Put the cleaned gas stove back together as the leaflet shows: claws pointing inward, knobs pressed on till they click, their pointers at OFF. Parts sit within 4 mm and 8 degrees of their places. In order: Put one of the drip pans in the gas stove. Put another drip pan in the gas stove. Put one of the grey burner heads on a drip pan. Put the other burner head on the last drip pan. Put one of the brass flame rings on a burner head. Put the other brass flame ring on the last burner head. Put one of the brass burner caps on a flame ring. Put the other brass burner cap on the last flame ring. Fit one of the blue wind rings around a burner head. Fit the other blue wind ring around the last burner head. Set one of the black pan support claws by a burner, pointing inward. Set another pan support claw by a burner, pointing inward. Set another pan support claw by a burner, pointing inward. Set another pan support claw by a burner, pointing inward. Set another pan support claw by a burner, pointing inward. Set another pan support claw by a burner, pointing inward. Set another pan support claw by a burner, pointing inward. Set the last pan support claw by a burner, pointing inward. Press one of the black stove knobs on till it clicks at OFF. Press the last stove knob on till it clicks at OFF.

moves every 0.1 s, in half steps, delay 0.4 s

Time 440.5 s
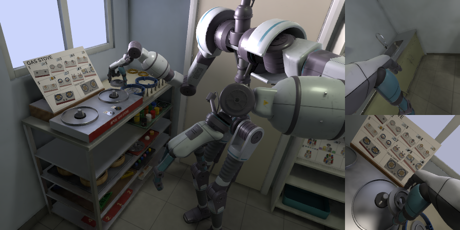C530 R416651602501600501403500524059t522503655i522611656m509555583e536656624 L517616369500600500590500544119t522514652i530370654m506370654e654552362

R455482395498482501500
R456482394498482501500t502541498i504460497
R458482396498482501500
R458484396498482501500t502543497i503459496m500500499
R458488396498482501500i503457496
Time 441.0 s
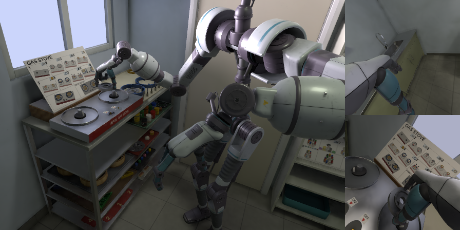C530 R405646575501600501400501508059t521503655i522611656m509555582e518654616 L517616369500600500590500544119t522514652i530370654m506370654e654552362

R456492394498482501500t503544496i504456495
R455500395498482501500t503546496
R457510398498482501500i505455495m500500499
R465528415498484501500t503547495i505454494
R474540436498488501500t503548495i505453494
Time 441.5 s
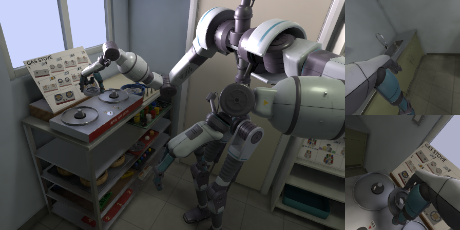C530 R394643550500600501400501493059t521503655i521611656m509555581e500651603 L517616369500600500590500544119t522514652i530370654m506370654e654552362

R484542464498492501500t502549494i504452493
R493532485t503550494i504450493
R499520498
hold
R501504502
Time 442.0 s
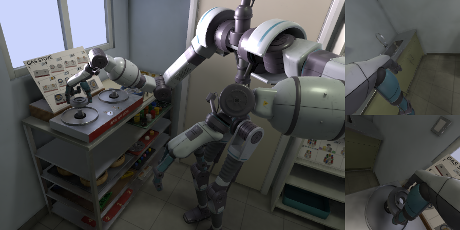C530 R384649525501600502403501478059t522504655i523611656m509555580e490649589 L516617369500600500590500544119t522514652i530370654m506370654e654552362

hold
R502500499
hold
hold
hold
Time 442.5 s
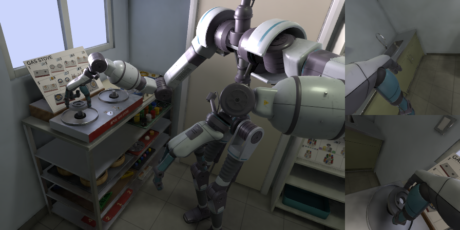C530 R383654524500600501403500477059t521504655i522611656m509555580e492650588 L517616369500600500590500544119t522514652i530370654m506370654e654552362

R501508502
R501518502500498500500
R501528502
R500530500
R500534500
R502532499
R502526499
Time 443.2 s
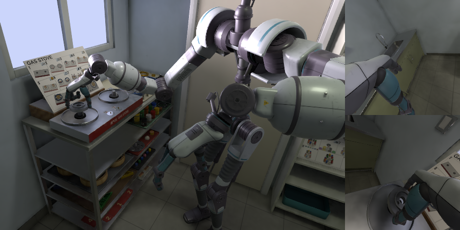C530 R384656524500600501403500476059t521504655i522611656m509555580e493651589 L517616369500600500590500544119t522514652i530370654m506370654e654552362

R500520500
hold
R502502499
hold
hold
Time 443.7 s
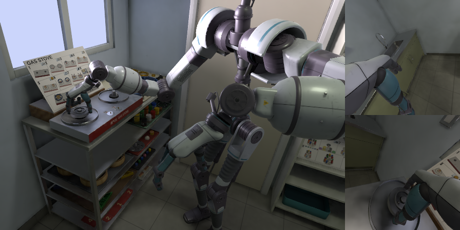C530 R384664524500600501403500476059t521504655i522611656m509555580e496653589 L516616369500600500590500544119t522514652i530370654m506370654e654552362

Rt503538498i503462497m500500499
R500500500t501513501i501487501
Rt500499500i500500501m500500501
Rt500501500i500499500m500500501
Rt500501500i500498500
Rt500497499i499502499m500499512
R500498500t501504501i500496501m500499509
R500492500t500506501i500494501m500500502
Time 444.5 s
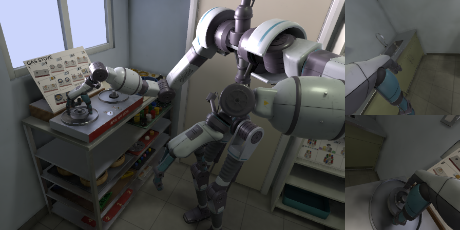C530 R384665524500600501403500476062t521502655i522614656m509555579e497653589 L517616369500600500590500544119t522514652i530370654m506370654e654552362

R501482502t500504501i500496501m500500495
R503472507t500501500i500499500m500500498
R509464521500504500500t500496499i500504499m500500504
R520468548500508500500t500492498i500507498m500500508
R531476575500514500500m500500507
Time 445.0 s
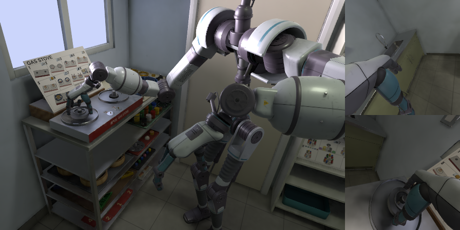C530 R384665524500600501403500476061t521502655i522614656m509555586e497653589 L517616369500600500590500544119t522514652i530370654m506370654e654552362

R538488592502518499500i500504499
R540496598500520500500
R541502603500520500500
R543506602502520499500
R541506600500520497500
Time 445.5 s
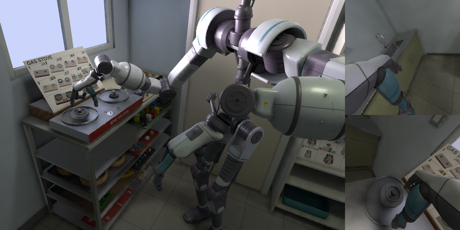C530 R389657535500600501401500483071t521496653i521620655m509554592e499653595 L517616369500600500590500544119t522514652i530370654m506370654e654552362

R540508601500518497500
R541508603502520499500
R543508602502520499500
R543506602502520499500
R541506600500520500500
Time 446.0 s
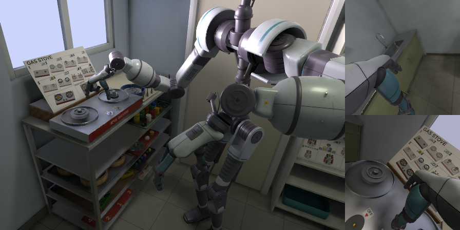C530 R400658562500600500400500501072t521495653i521621654m509554593e514656609 L517616369500600500590500544119t522514652i530370654m506370654e654552362

R541508600500520500500
R541508600502520499500
R543506602502520499500
R543506602502520499500
R541506600502520499500
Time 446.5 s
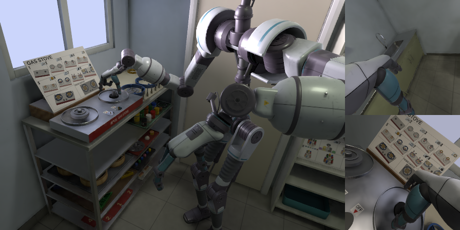C530 R411660589500600500402500519072t521495653i521621654m509554593e530657620 L517616369500600500590500544119t522514652i530370654m506370654e654552362

R540506601502520499500
R540508601502520499500
R543510602500520500500
R541514600500520500500e552494514
R539520594502518499500
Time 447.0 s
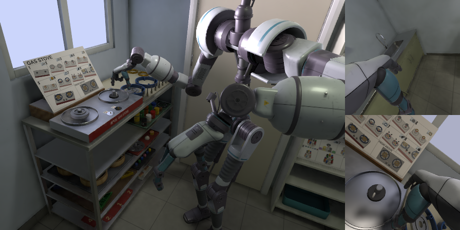C530 R422661616500600500407500537072t521495653i521621654m509554593e546657626 L517616369500600500590500544119t522514652i530370654m506370654e654552362

R534530581502516499500
R527538563502512499500
R514534537503508500500
R505526516
R502516503
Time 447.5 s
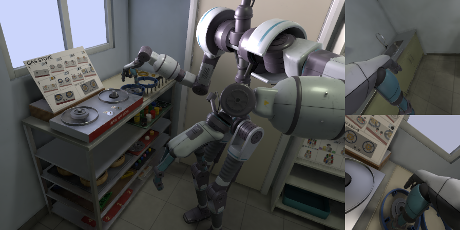C530 R433665642501600499415501552072t521495653i521621654m509554593e559655630 L517616369500600500590500544119t522514652i530370654m506370654e654552362

R500508500500500500500
hold
R500502500
hold
R500500500
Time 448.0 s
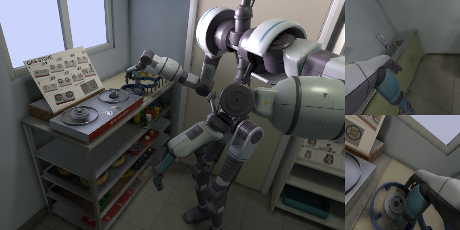C530 R436672649501600500418501557072t521495653i521621654m509554593e565656628 L517616369500600500590500544119t522514652i530370654m506370654e654552362

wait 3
R498510501
R497520500
R497528500
R497530500501500502500
R498534501
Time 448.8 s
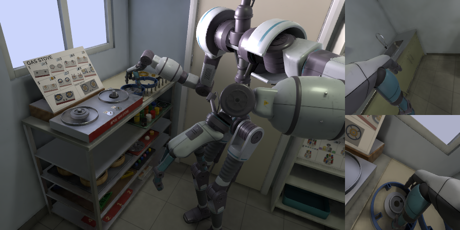C530 R436672649500600499418501557072t521495653i521621654m509554593e565656628 L517616369500600500590500544119t522514652i530370654m506370654e654552362

R500534500t500502500i500497500
R500530500t500505500i500494500
R500524500t500505500i500494500
R500512500t500505500i500494500
Rt500505500i500494500
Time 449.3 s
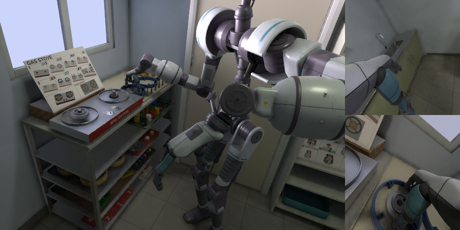C530 R435679649500600500418500557072t521495653i521621654m509554593e567657626 L517616369500600500590500544119t522514652i530370654m506370654e654552362

Rt499500500i500499500
Rt500519501i501480501m500500498
R500500500t502541498i504460497m500499496
Rt504558491i506445490
Rm500500496
Rt504557490i506446489m500500496
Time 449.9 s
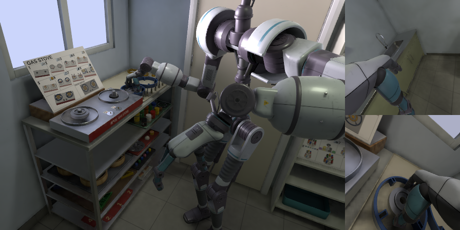C530 R435684649500600500418500557063t522501653i521613654m509554593e568658624 L517616369500600500590500544119t522514652i530370654m506370654e654552362

Ri506445489m500500496
Rm500500496
hold
R500496500m500500496
R500488500
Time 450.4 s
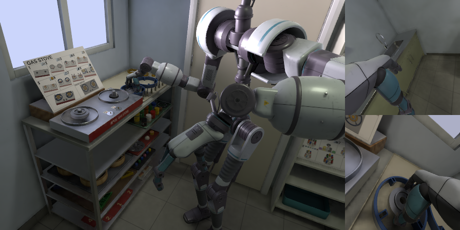C530 R435684649500600500418500557058t521503654i522611655m509554587e568658624 L517616369500600500590500544119t522514652i530370654m506370654e654552362

R500480500t503555490i508444489m500501497
R499472498
R499462496500506500500
R498456491502514499500m500501498
R495458484502522499500
